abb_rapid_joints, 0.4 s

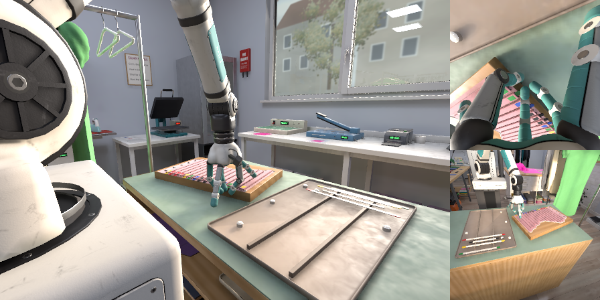R joints -30 33 109 -1 35 -75, 510 258 40, 5 2 -100, -28 96 0, 17, tips 0 -16 146, 113 -37 129, 10 13 146, -10 13 147, -113 -37 129. Torso joints 706. Base. Camera 100 -234 299, 62 75 -21, 77 -64 -2
MoveAbsJ [-30.0,33.0,109.2,-1.0,34.8,-75.2], vmax, fine, tool0;
g_MoveTo 16.7;
Set_thumb [0.0,-15.9,146.3];
Set_index [112.7,-36.7,129.2];
Set_middle [9.8,13.4,146.3];
Set_ring [-9.8,13.3,146.9];
Set_little [-112.5,-36.5,129.3];
Set_torso [706.3];
Set_base [0.0,0.0,0.0];

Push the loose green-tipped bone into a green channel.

MoveAbsJ [-29.9,33.5,108.4,-1.1,34.9,-75.3], vmax, fine, tool0;
g_MoveTo 17.1;
Set_index [113.1,-36.7,129.6];
Set_middle [9.9,13.5,146.3];
Set_ring [-10.8,13.0,147.1];
Set_little [-112.4,-37.0,129.3];
Set_base [-0.1,0.2,0.0];
